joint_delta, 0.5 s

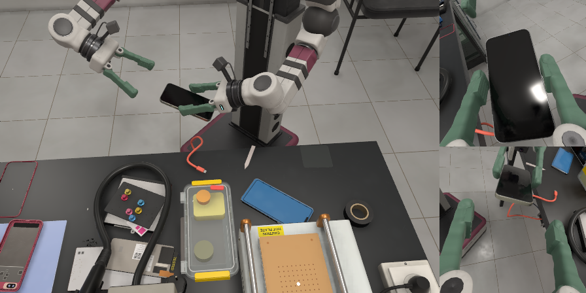R joints 35 8 34 -117 97 -121, 415 -33 131, -36 78 -51, 91 42 0, 95. L joints -9 8 75 -96 63 -106, 360 87 91, 40 -83 -39, -90 -43 -1, 69. Torso joints 840. Camera 813 581 755, -46 -40 -79, -65 76 0

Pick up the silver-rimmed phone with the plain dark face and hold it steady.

R483445487465451493491 L499500501501499500491
